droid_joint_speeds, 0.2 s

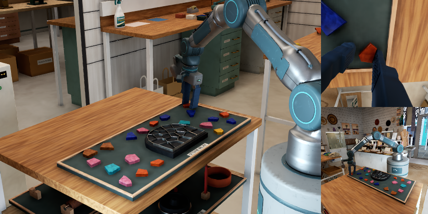R joints 47 55 69 2 48 77, 535 -536 909, 10 -7 -99, 81 -58 12, 36. Torso joints 210. Base. Camera 134 1070 1516, 29 -89 -35, -95 -30 -1

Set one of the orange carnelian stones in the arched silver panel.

[0.00, 0.01, -0.01, 0.00, -0.01, 0.00, 0.60, 0.000, 0.000, 0.000, 0.00]
